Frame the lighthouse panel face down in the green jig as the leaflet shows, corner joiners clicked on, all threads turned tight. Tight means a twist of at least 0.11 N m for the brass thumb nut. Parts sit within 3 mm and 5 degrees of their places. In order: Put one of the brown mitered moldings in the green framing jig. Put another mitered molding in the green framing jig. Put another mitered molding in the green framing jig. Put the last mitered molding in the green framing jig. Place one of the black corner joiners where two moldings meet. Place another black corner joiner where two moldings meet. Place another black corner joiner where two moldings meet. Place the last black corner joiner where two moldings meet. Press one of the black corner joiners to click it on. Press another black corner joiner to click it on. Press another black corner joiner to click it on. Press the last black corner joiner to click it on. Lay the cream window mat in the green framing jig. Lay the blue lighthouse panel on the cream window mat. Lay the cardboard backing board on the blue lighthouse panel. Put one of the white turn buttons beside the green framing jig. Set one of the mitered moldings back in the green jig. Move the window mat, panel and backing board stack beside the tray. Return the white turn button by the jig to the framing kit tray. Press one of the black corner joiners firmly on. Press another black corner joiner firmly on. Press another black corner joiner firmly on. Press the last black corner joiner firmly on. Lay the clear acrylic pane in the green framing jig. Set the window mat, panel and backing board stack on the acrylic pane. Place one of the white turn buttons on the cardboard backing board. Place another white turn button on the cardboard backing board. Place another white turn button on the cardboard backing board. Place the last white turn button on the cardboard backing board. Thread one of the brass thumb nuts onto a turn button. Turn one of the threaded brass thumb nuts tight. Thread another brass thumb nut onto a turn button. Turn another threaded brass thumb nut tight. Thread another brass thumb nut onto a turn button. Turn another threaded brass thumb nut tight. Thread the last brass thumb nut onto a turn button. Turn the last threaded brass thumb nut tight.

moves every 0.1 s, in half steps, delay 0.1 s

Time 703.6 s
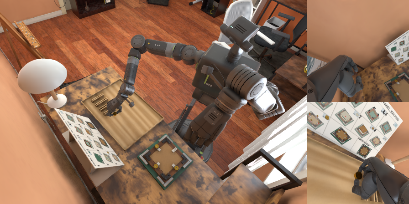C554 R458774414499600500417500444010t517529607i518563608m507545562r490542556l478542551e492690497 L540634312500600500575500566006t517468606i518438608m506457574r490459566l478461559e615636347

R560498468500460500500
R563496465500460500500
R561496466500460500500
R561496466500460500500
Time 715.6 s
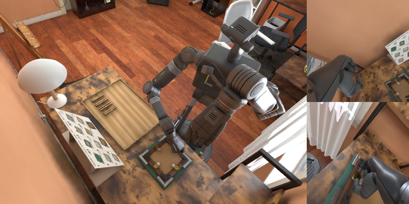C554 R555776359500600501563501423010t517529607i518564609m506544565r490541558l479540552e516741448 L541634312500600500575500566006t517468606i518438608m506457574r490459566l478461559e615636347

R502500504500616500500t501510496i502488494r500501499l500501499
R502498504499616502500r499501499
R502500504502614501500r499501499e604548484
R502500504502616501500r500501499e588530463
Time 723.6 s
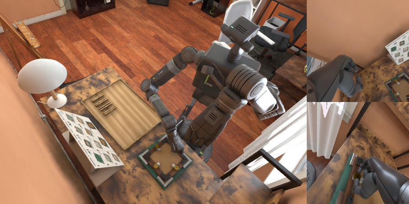C554 R555776359500600501548501412010t517529606i518564608m506544566r490540558l479540553e512738449 L541634312500600500575500566006t517468606i518438608m506457574r490459566l478461559e615636347

R502500504500616500500
R502500504500618500500i502488494r499501499
R502502504500616500500
R502502504502608501500t501508497i502491496
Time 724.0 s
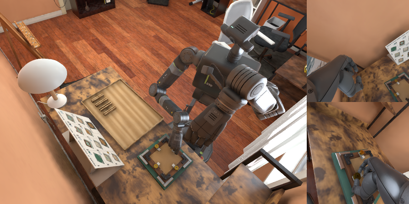C554 R555776359501600500472500404010t517529606i518564608m506545563r490541557l478541551e528750450 L541634312500600500575500566006t517468606i518438608m506457574r490459566l478461559e615636348

R503500503500570503500t500503499i500497499r501500500
R502502501500532503500t500499500i500501500
Rt500498500i500501500
Rt500497500i500502500
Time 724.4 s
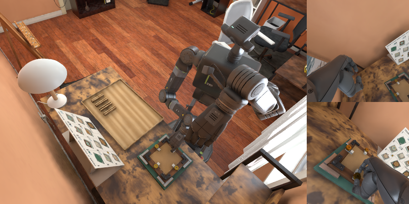C554 R555776359500600499428500431011t517529606i518565608m506545563r491542556l478541551e543755445 L541634312500600500575500566006t517468606i518438608m506457574r490459566l478461559e615636348

Rt500497501i500503500
R502498501t500497500i500504500
Ri499503500m500499503r499499502l500499502
R502496501500492500500m500499507r499499504l500499503
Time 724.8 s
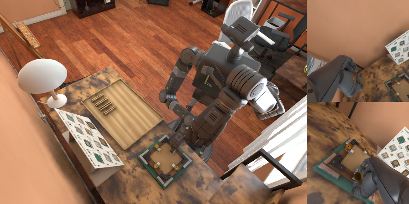C554 R555776359500600500428500431017t517525607i517568608m506545563r491542556l478541551e544756445 L541634312500600500575500566006t517468606i518438608m506457574r490459566l478461559e615636348

R500498500500456500500m500498507l500499503
R500498500500416500500m500500506r500499506l501499506
R500498500500392500500m500500504e391458537
R500496500500386500500m500501503r500500504
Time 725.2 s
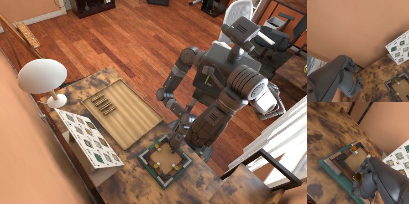C554 R555776359500600500458500409017t517524606i517569608m506543571r490540563l479540557e531751450 L541634312500600500575500566006t517468606i518438608m506457574r490459566l478461559e615636348

R500496500500386500500
R503496500498386499500m500500501r500500501
R501496498498388499500m500500501r500500501
R501496498500386497500
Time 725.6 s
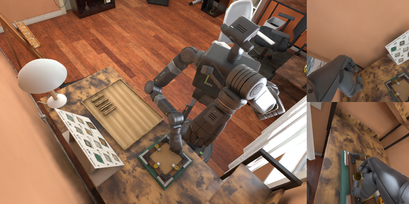C554 R555776359499600501535501406017t517524606i517569608m506543574r490540565l479540559e512739449 L540634312500600500575500566006t517468606i518438608m506457574r490459566l478461559e615636347

R503496497500386497500e471452442
R504496498500386497500t500503500i500497500
R506498500498386499500t501505500i501495500
R506496500498392499500i501495500
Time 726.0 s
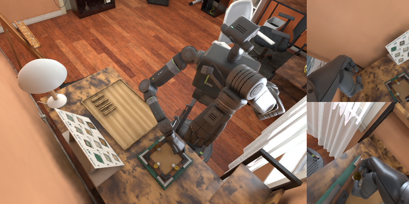C554 R555776359499600500586501449016t517525606i517569608m506544574r490540566l479540559e509732441 L540634312500600500575500566006t517468606i518438608m506457574r490459566l478461559e615636347

R504496501501430498500t500503500i501495500
R504496501501470498500t499497500i500495500
Rt499499499i500498499
Rt500504498i501495497m500500498r500500498l500500499
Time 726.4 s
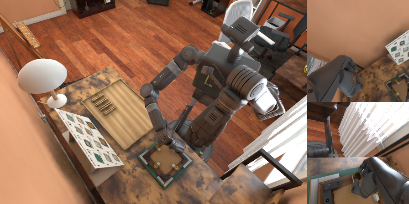C554 R556776358500600500600500498011t518527607i518563609m506544574r490540566l479540559e511728429 L541634312500600500575500566006t517468606i518438608m506457574r490459566l478461559e615636347

Rt501509497i502492495m500500497r500500497l500500497
R500498500502524501500t501510496i502491495m500500497r500500497
R500500500502566501500t501511496i502488495m500500497r500500497l501500498
R499500502500598500500m500500497r500500497l501501498
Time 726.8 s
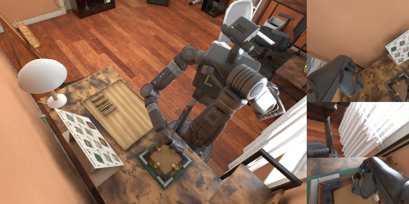C554 R556776358500600501599500488010t518528606i518563608m506544571r490540563l479540556e510729433 L541634312500600500575500566006t517468606i518438608m506457574r490459566l478461559e615636347

R499500504498612499500m500500497r500500497l501501498
R499500504500614500500i502488494m500500497r500500497l500500498
R499500504500616500500m500500497r500501497l500500498
R502500504500614500500e543556548
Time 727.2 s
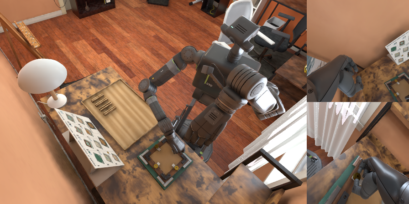C554 R555776358500600501564501423009t517529607i519563609m506544567r490540559l479540554e509735447 L541634312500600500575500566006t517468606i518438608m506457574r490459566l478461559e615636347

R502500504500614500500m500500497r500501498l500501498
R502500504500614500500
R502500504499614502500
R502500504499614502500m500501499r499501499l500501499
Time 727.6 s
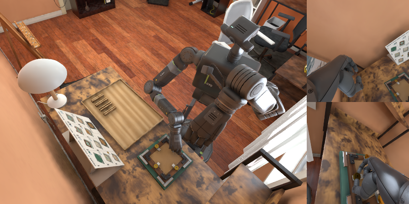C554 R555776359501600501491501400009t517529607i519563609m506544564r490541557l479541552e524748451 L541634312500600500575500566006t517468606i518438608m506457574r490459566l478461559e615636347

R502502504502616501500
R503500503502594501500t501505498i500493497
R503502503502550501500t499500500i500499500m500499501r501499501l500499501
R503502503500516503500t500499500i500501500
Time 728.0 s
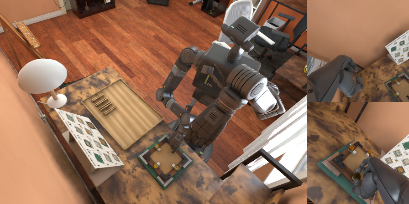C554 R555776359501600500433500426010t517529607i519563609m506545563r490542556l478542551e540754445 L541634312500600500575500566006t517468606i518438608m506457574r490459566l478461559e615636347

Rt500498500i500502500
Rt500497501i500503500
Rt500496500i500503500
R502498501i500504500
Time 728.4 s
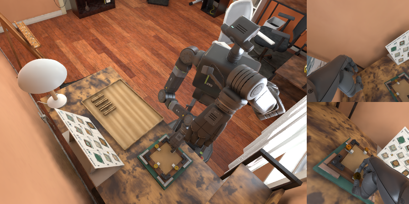C554 R555776359500600500428500431013t517526607i519566609m506544564r491541557l478541552e542755444 L541634312500600500575500566006t517468606i518438608m506457574r490459566l478461559e615636347

Ri499503499m500500503r500499502l500500502
Rm500500506r499499504l500500503
Rm500500506l500500503
R500498500500476500500t500501500i499500500m500500506r499501505l501498505e471492509
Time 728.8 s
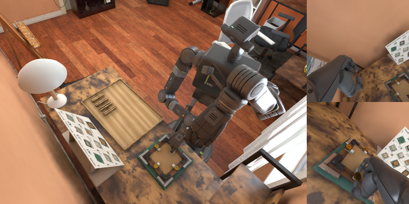C554 R555776359500600500428500431017t517524607i518569608m506543567r491540559l478541554e542755444 L541634312500600500575500566006t517468606i518438608m506457574r490459566l478461559e615636347

R500498500500434500500m500500504r500501504l501498503
R500498500500402500500m500500503r500501503l501499503
R500496500500388500500r500500502
R500496500500386500500
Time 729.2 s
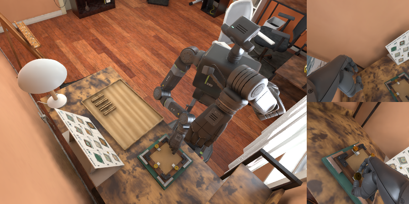C554 R555776359499600501467500406016t517525607i517570608m506543574r490541565l479539559e526749450 L541634312500600500575500566006t517468606i518438608m506457574r490459566l478461559e615636347

R500496500498386499500
R503496500500384497500
R503496500500386497500
R503496497498388499500
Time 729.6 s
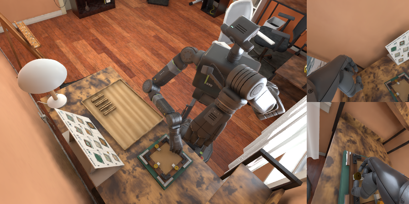C554 R555776359499600501536501407016t517525607i517570608m506543574r490540566l479539559e513739450 L540634312500600500575500566006t517468606i518438608m506457574r490459566l478461559e615636347

R503496497498388499500
R504496498500386497500t501505500i501495500
R506496500500384497500
R507496501500408497500i500495500
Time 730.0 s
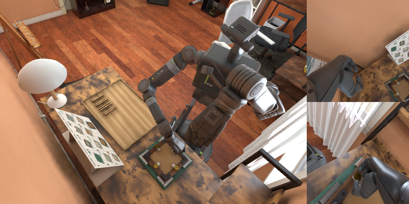C554 R555776358499600500591501458015t517526607i517568608m506543574r490540566l479539559e507729438 L540634312500600500575500566006t517468606i518438608m506457574r490459566l478461559e615636347

R504496501500450500500t499498500i500495500
Rt499499499i500498499
R502498501t499505497i501495497m500500498r500500498l500500498
Rt501510495i502491495m500500497r500500497
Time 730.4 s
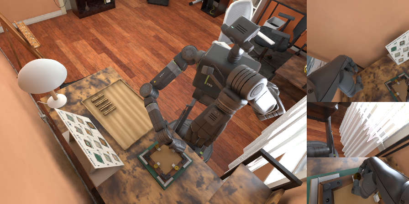C554 R556776358500600500600500499011t517527607i518564608m506543574r490540565l479539559e510726428 L541634312500600500575500566006t517468606i518438608m506457574r490459566l478461559e615636347

R500498500500508500500t501510496m500500497r500500497l501500497
R500498500500544500500t501511495i502489495m500500497r500500497
R499498502500584500500m500500497r500500497l501501498
R499498502500608500500m500500497r500500497l500500498
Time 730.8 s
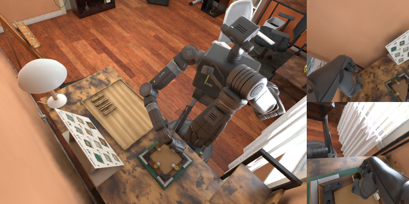C554 R556776358499600500599501487010t518529606i518563607m506543570r490540562l479539556e509727431 L541634312500600500575500566006t517468606i518438608m506457574r490459566l478461559e615636347

R500498503498612499500m500500497r500501497l500500498
R500498503498610499500e507536568
R500498503498610499500m500500497r500501498l500501498
R500498503500610500500
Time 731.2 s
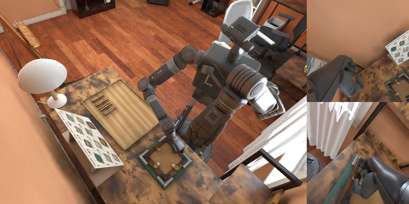C554 R555776359500600500557500418009t517529607i518564608m507543566r490541558l479540553e509735448 L540634312500600500575500566006t517468606i518438608m506457574r490459566l478461559e615636347

R502498504500614500500
R503498503500614500500m500501498r500501498l500501499
R502498501500614500500
R502498501502614501500
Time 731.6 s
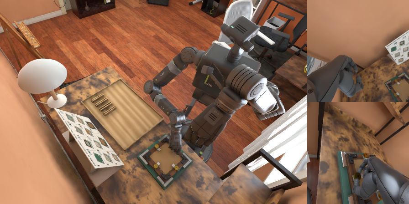C554 R555776359501600500483500401010t517529607i518564608m507544564r490542557l478541552e524747450 L541634312500600500575500566006t517468606i518438608m506457574r490459566l478461559e615636347

R503498503502612501500t502508496i502491496r500501500
R503498503500578503500t500503499i500496499
Rt500499500i499500500r500499500
Ri500501500r500499500
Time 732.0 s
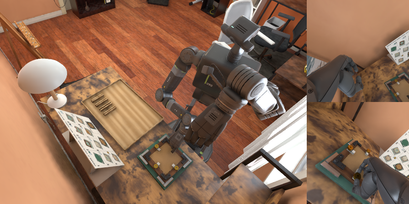C554 R555776359500600499429500430010t517529607i518564608m507544563r490542556l478541551e539754444 L541634312500600500575500566006t517468606i518438608m506457574r490459566l478461559e615636347

Rt500498500i500503500
Rt500497500i500503500
Rt499496500i499504500
Rt500498500m500499503r500499502l500499501
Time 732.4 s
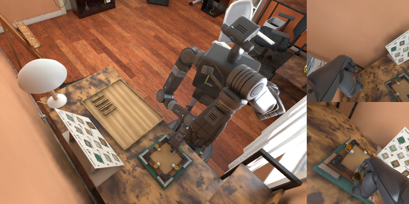C554 R555776359500600500428499430015t517526607i518567608m507544563r490542556l478541551e539753444 L541634312500600500575500566006t517468606i518438608m506457574r490459566l478461559e615636347

R502498501500496500500m500500506r500499506l500500503
R502498501500462500500m500500506l500499503
R500498500500420500500m500500506l501497504e420472534
R499498502500392500500m500500505r500500502l501498503
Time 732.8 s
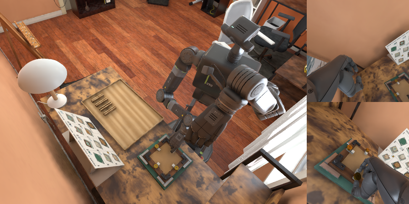C554 R555776359500600500440500420017t517524607i517569608m507544569r491540562l478540554e532751447 L541634312500600500575500566006t517468606i518438608m506457574r490459566l478461559e615636347

R500496500500384500500m500500504r500500502l501499503
R502496501500384500500
R503496500498386499500r500500502l500500502
R501496498498388499500r499500502
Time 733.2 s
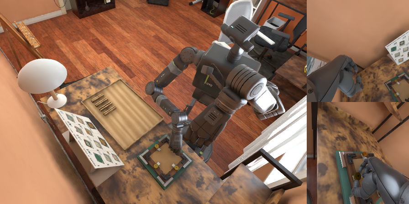C554 R555776359499600501514501401017t517525607i517569608m507544574r491540564l479538558e513739450 L540634312500600500575500566006t517468606i518438608m506457574r490459566l478461559e615636347

R503496497500390497500
R503496497500392497500r500500501
R503498500498392499500t500501500i500498500
R504498501498390499500t501505500i501494500
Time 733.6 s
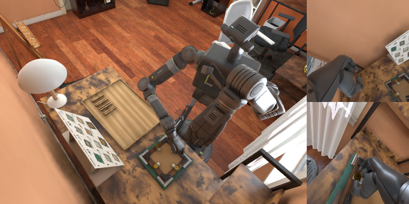C554 R555776358499600500578501438017t517525607i517569608m507544574r490540566l479539559e506728441 L540634312500600500575500566006t517468606i518438608m506457574r490459566l478461559e615636347

R506498500501390498500
R506494500501418498500i501494500
R504496501501458498500t499499499i500498499
R502496501500488500500t499502498i501495497m500500499r500500499l500501499
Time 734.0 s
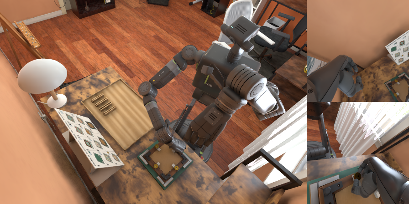C554 R556776358500600500600500496011t518528607i518564609m507544574r490540566l479539559e509725428 L541634312500600500575500566006t517468606i518438608m506457574r490459566l478461559e615636347

Rt499506497i501494496m500500497r500500497l501500497
Rt500504498i501496498l501501497
R502500501500514500500t500504498i501495498m500500497r500500497
R500500500500552500500t500505498i501494498m500500497r500500497l500500498
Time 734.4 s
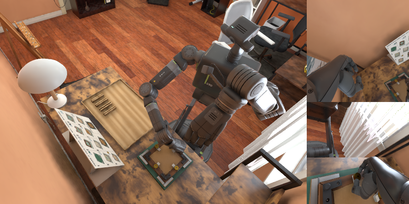C554 R556776358500600500600500498010t517528606i518564608m507544571r490540563l479539557e509725428 L541634312500600500575500566006t517468606i518438608m506457574r490459566l478461559e616636347

R499500502500590500500m500500497r500500497l500500498
R499500502500608500500t500506497i501492497m500500497r500500497l500500498
R500500503500610500500m500500497r500500497l500501498e498536575
R500500503498612499500t501507497i501491496m500500497l500501498e525558569
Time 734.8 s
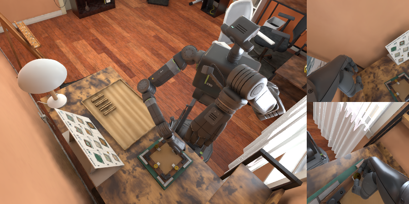C554 R555776358499600501582501443010t517529607i518564608m507544567r490540560l479540554e506729443 L541634312500600500575500566006t517468606i518438608m506457574r490459566l478461559e615636347

R500500503498614499500m500500497r499501498
R499500504500616500500t501508496i502490496m500501498l500501499
R500500503500616500500t501509496i502489495r500502499e576570519
R500500503500614500500
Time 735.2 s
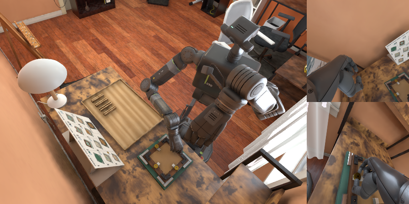C554 R555776359500600501519501402010t517529607i518564608m507545564r490541557l478541552e516742451 L541634312500600500575500566006t517468606i518438608m506457574r490459566l478461559e615636347

R500500503500616500500t501510495i502488494
R500500503499616502500
R502500504499608502500t501507497i502491497r500501499e590534454
R502500504500568503500t500502499i500497499r500500499
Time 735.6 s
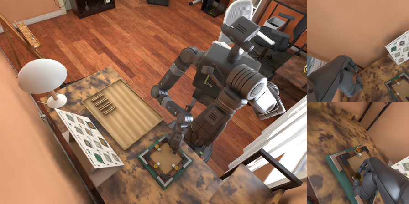C554 R555776359501600500444500417010t517529607i518564608m507545564r490542557l478541552e536753446 L541634312500600500575500566006t517468606i518438608m506457574r490459566l478461559e615636348

R502500501502528501500t500499500i500501500r500499500
Rt500498500
Rt500497500i500502500
Rt500497501i500503500
